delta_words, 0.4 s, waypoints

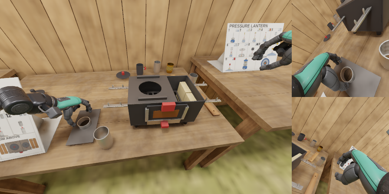R 393 146 341, -3 89 46, -6 -46 89, 26, tips 14 26 124, 24 67 126, 7 67 125, -10 40 66, -21 39 60. L -286 395 291, 1 100 1, -38 1 -93, 70, tips 15 -4 125, 24 -89 125, 6 -89 126, -10 -40 66, -21 -39 59. Base. Head -3 23. Camera 464, 1 68 73, 100 -2 0

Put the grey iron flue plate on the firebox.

R right 0 open 1t500500500i500500500m500500500r500500500l500500499 L left 1 down 39 tipaway 0 close 1t500500500i500500500m500500500r500500500l500499499
